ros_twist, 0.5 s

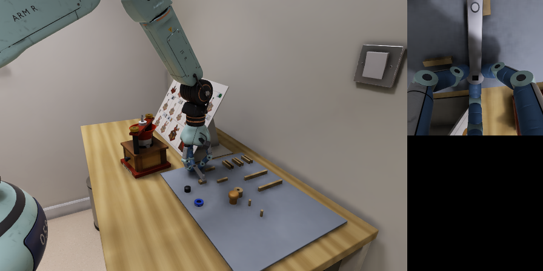R 517 141 24, -1 0 -100, -82 58 1, 16, tips 0 -16 146, 14 8 146, -13 8 146. Base. Camera 210 -494 428, 43 81 -39, 89 -46 3

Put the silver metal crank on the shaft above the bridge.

twist: {linear: {x: -0.002, y: 0.000, z: 0.161}, angular: {x: 0.00, y: 0.00, z: -0.02}}
gripper: {position: 0.001}
thumb: {thumb_x: 0.000, thumb_y: 0.000, thumb_z: 0.000}
index: {index_x: 0.000, index_y: 0.000, index_z: 0.000}
middle: {middle_x: 0.000, middle_y: 0.000, middle_z: 0.000}
cmd_vel: {linear: {x: 0.000, y: 0.000}, angular: {z: 0.000}}
